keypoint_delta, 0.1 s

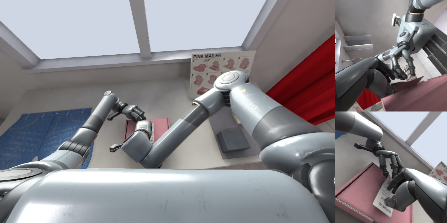R -118 543 199, 0 100 2, -4 -2 100, 20, tips 16 29 124, 25 65 125, 6 65 124, -14 65 121. L -141 552 271, 74 40 -54, -43 90 8, 15, tips 17 -31 124, 25 -63 125, 6 -62 124, -13 -40 67. Base. Camera 667, 0 85 52, 100 0 0

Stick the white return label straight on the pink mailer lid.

R497501500499500504499500495t500500500i500500500m500500500r500500500 L500500500499504500502496500t500500500i500500500m500500500r500500500 B500500500
